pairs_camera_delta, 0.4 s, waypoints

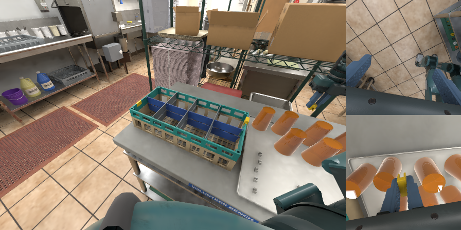R 599 -43 565, -3 73 68, 93 27 -25, 13. L -517 118 259, 0 74 67, 95 -20 23, 110. Base. Head -18 42. Camera 517, 0 -74 -67

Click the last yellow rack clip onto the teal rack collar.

R: position x=+1 y=+0 z=+0 rotation rx=+0.5 ry=+0.1 rz=-0.1 grip=-13 | L: position x=+1 y=+0 z=+0 | base forward=+44 left=+46 turn_left=+2.6 | head pan=-0.6 tilt=+0.0
